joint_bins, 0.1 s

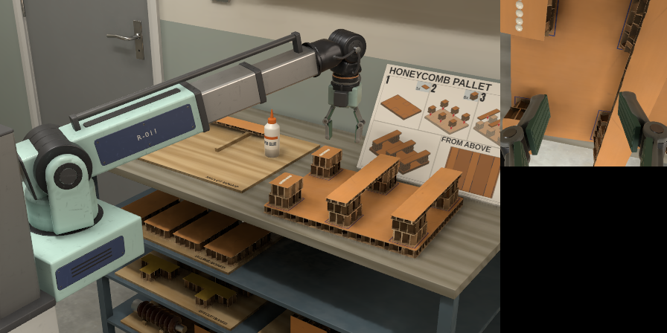R joints 23 101 129 129 0 -101 -41, 702 -271 168, 0 0 -100, 31 -95 0, 62. Torso joints 622. Camera -731 -1151 843, 70 58 -41, 63 -78 -2

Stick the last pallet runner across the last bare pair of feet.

121 130 129 129 128 127 125 165 128
